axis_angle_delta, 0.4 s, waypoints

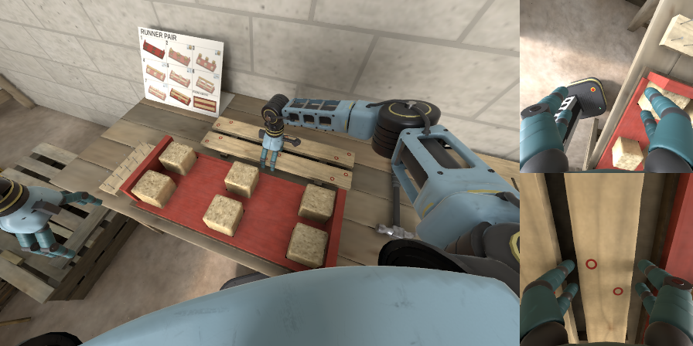R 543 -165 5, 0 0 -100, -83 56 0, 85, tips 19 -51 131, 19 51 131, -19 51 131, -19 -50 131. L 344 364 158, 0 0 -100, 96 -27 0, 103, tips 19 59 131, 19 -59 131, -19 -59 131, -19 59 131. Base. Head -13 57. Camera 121 -15 584, 52 -13 -84, -23 -97 0

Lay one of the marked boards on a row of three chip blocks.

right position: 0.0 0.0 -0.6; rotation: 0.98 -0.20 0.02 0.5; gripper: 7.9; thumb: 0.0 0.4 0.0; index: 0.0 -0.5 0.0; middle: 0.0 -0.5 0.0; ring: 0.0 0.6 0.0
left position: 0.0 0.0 0.0; rotation: 0.88 0.46 0.07 0.1; gripper: 10.2; thumb: 0.0 0.1 0.0; index: 0.0 0.0 0.0; middle: 0.0 -0.1 0.0; ring: 0.0 0.0 0.0
base: 0.0 0.0 0.0
